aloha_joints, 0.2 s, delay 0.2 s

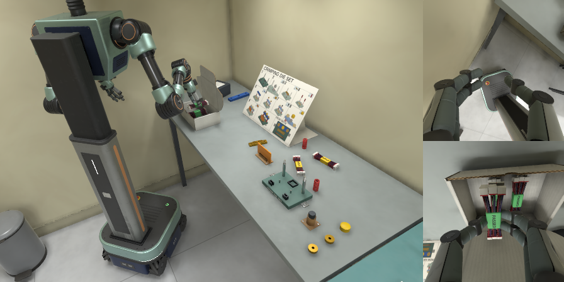R joints -20 24 130 8 -99 -31, 342 -347 124, 19 -22 -96, 72 69 -2, 20, tips 0 -18 145, 12 19 146, -12 19 147. L joints -25 -2 134 16 -94 75, 328 162 125, 25 -30 -92, -31 -92 22, 38, tips 0 28 145, 12 -27 147, -12 -27 146. Torso joints 820. Base. Camera -941 -923 815, 77 31 -56, 32 -94 -9
[-0.442, -0.040, 2.340, 0.278, -1.635, 1.316, 0.30, 0.000, 0.028, 0.145, 0.012, -0.027, 0.147, -0.012, -0.027, 0.146, -0.354, 0.426, 2.270, 0.147, -1.730, -0.545, 0.16, 0.000, -0.018, 0.145, 0.012, 0.019, 0.146, -0.012, 0.019, 0.147, 0.820, 0.000, 0.000, 0.000]

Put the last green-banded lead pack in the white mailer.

[-0.443, -0.036, 2.340, 0.282, -1.633, 1.318, 0.30, 0.000, 0.028, 0.145, 0.012, -0.028, 0.147, -0.012, -0.027, 0.146, -0.351, 0.333, 2.051, 0.070, -1.494, -0.635, 0.04, 0.000, -0.003, 0.139, 0.012, 0.007, 0.142, -0.012, 0.005, 0.142, 0.820, 0.000, 0.000, 0.000]
